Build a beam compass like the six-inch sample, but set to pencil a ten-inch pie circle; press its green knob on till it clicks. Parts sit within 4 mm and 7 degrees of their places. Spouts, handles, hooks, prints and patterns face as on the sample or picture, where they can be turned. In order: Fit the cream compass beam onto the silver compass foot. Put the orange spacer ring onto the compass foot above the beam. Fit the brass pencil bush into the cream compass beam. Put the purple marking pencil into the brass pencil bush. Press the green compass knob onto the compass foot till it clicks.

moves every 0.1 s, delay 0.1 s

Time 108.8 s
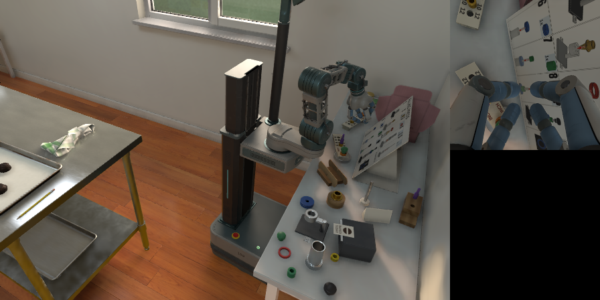C537 R667702583542591509518501402027t500477657i523500658m500523657r477500658e585633534

R494484450497504501500
R494486449498504500500
R494487448498503499500
R495489448498503498500
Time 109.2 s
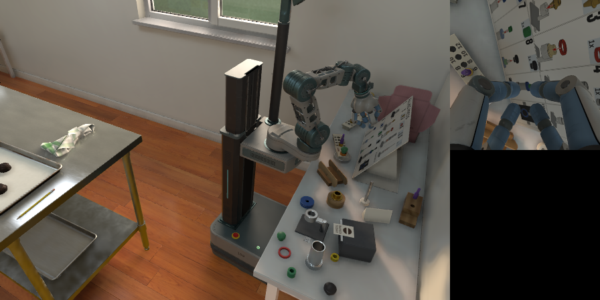C537 R664694559542591504513498401027t500477657i523500658m500523657r477500658e567635534

R495491448499502497500
R496493447499502497500
R498494446499502496500
R502497447499502496500
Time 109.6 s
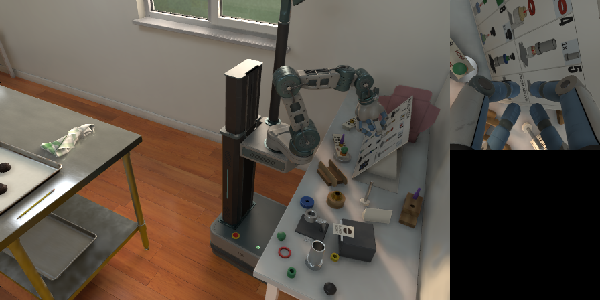C537 R662691539545589501510496401027t500477657i523500658m500523657r477500658e560634540

R505500447499502497500
R510503447499501497500
R515506449
R520510452499500498500
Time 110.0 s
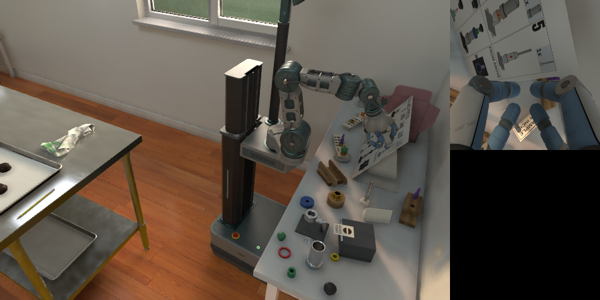C537 R664691513549587499508494400027t500477657i523500658m500523657r477500658e568629541

R525514456499500498500
R529520461497499499500
R533525466496497502500
R535529474498495507500e549510471
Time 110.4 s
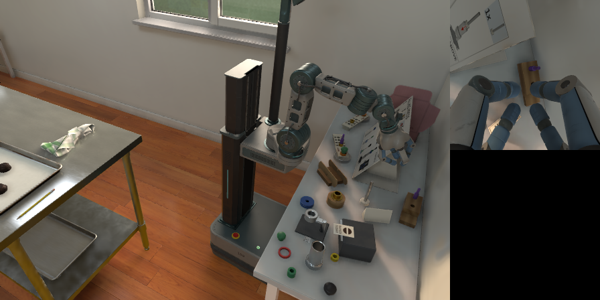C537 R673696496550586498509493401027t500477657i523500658m500523657r477500658e580629533

R536533480499493512500e557516470
R534535487499492514500
R531534493499492513500
R523526497498494509500
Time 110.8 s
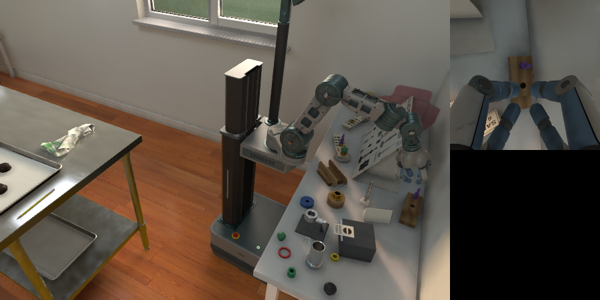C537 R689712486534594502522494403027t500477657i523500658m500523657r477500658e609637519

R515517499498496505500
R507508500
hold
hold
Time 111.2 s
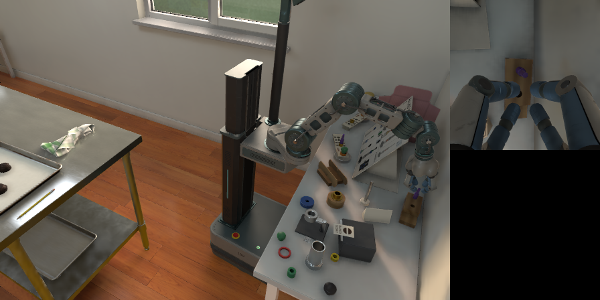C537 R694719485527596502527495404027t500477657i523500658m500523657r477500658e615640518

R500499501500500500500
hold
hold
R502501503499500502500
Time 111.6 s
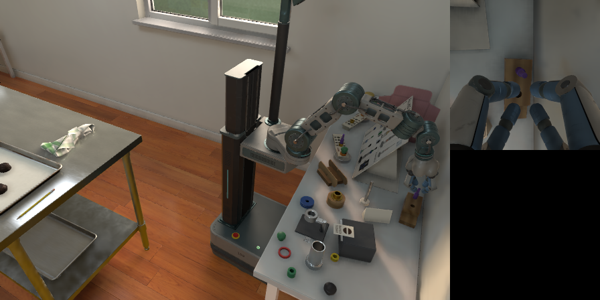C537 R694719486527596502527495404027t500477657i523500658m500523657r477500658e615640518

R505503507498500505500
R511505512496500510500
R513508515495501513500
R511516513496501511500
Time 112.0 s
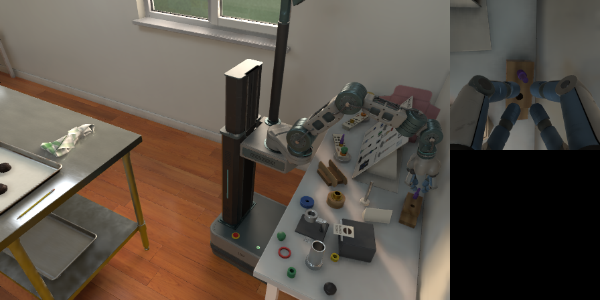C537 R697720489517598499528494404027t500477657i523500658m500523657r477500658e624642521

R507523508498500508500
R503526503500500505500
R501525501500500503500
R500521500500500502500
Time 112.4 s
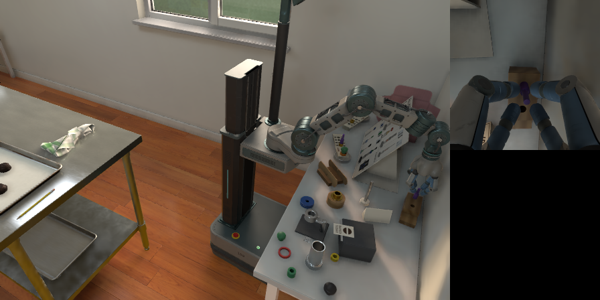C537 R699729492507600497528495404027t500477657i523500658m500523657r477500658e631646523

R500517500501500502500
R500510499
hold
R500499500
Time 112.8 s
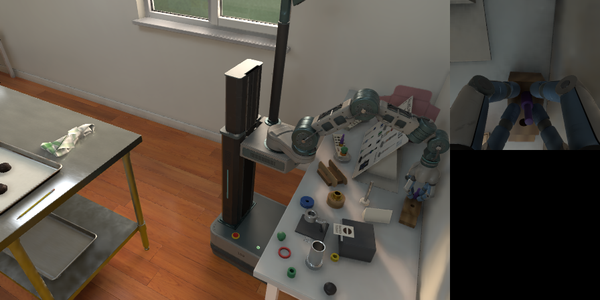C537 R699736492504600498528497404027t500477657i523500658m500523657r477500658e634649522

hold
Ri499500500r501500500
R500500499t500504499i494500498m500494498r506500498
R501500498t500505500i495500500m500495500r505500500
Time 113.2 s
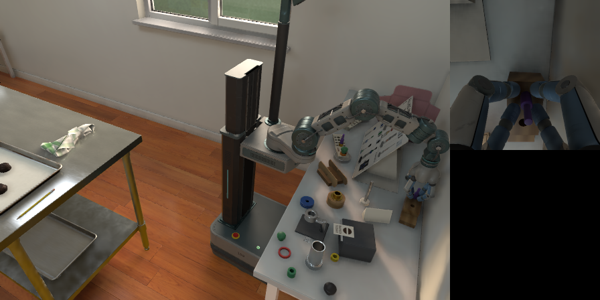C537 R699736492505600498528497404027t500477657i523500658m500523657r477500658e634648522

R501500498i495500500r505500500
Rt500504501i497500501m500497501r503500501
Rt500505500i496500500m500496500r504500500
Rt500505500i495500500m500495500r505500500
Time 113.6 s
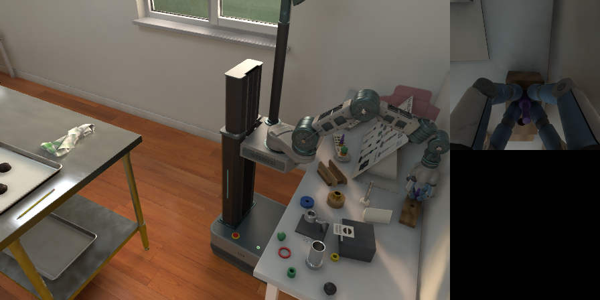C537 R700736491505600498528497404016t500483658i517500658m500518657r483500658e634649521

Rt500501500i499500500m500498500r501500500
Rt500505497i493500496m500493496r507500496
Rt500509494i486500492m500487492r514500492
Rt500513493i481500489m500482489r519500489
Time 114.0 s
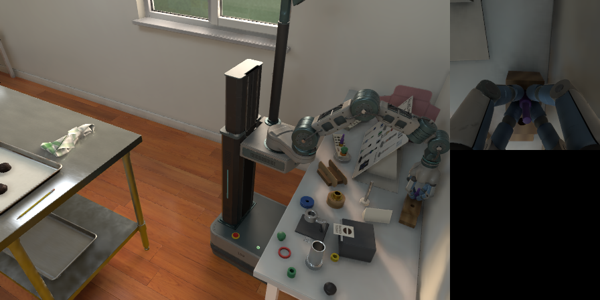C537 R700736491505600498528497404011t500485657i515500657m500516657r485500657e634649521

hold
Ri483500490m500483491
Rt500511494
hold
R500499500
R500494500
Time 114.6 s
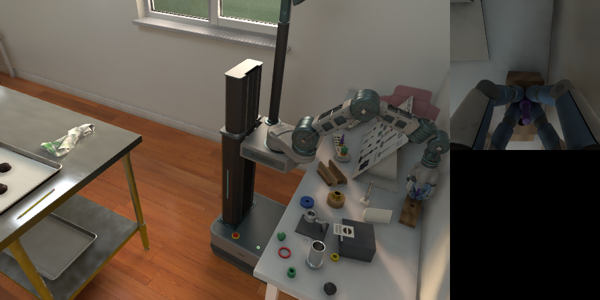C537 R700736491505600498528497404010t500486657i515500657m500515657r485500657e634649521

R499487500
R499480500
R500475500
R500478501
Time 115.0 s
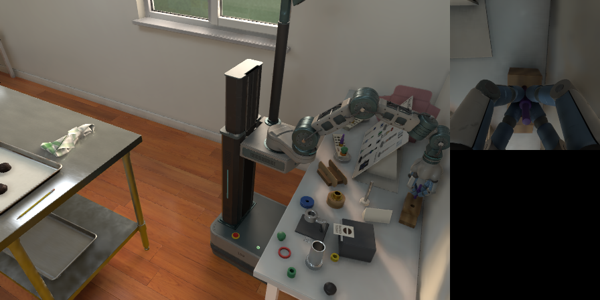C537 R699729491505600498528497404010t500486657i515500657m500515657r485500657e633647522

R500484500
R499492500
hold
hold
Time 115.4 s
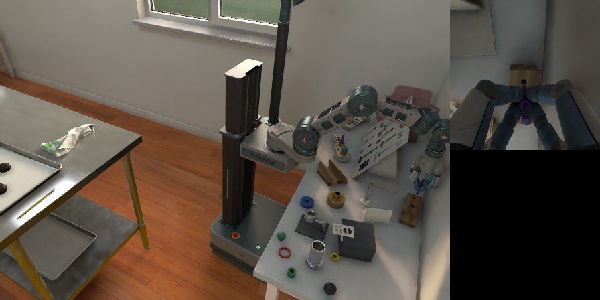C537 R699724491505600498528497404010t500486657i515500657m500515657r485500657e632646523

hold
R496494498501501499500
R490487496
R480477494502501497500
R472470495503502495500
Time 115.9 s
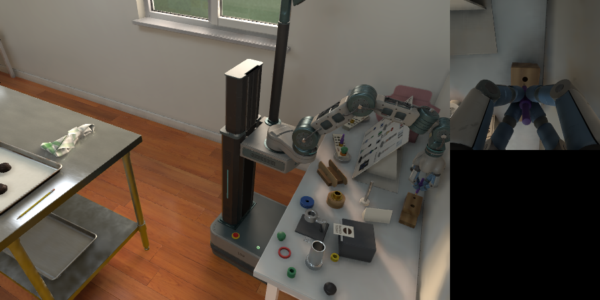C537 R696720490506600499527497404010t500486657i515500657m500515657r485500657e627643522

R466464498503503493500e452480498
R462462504501502491500
R460464511498502488500
R461467518496502485500
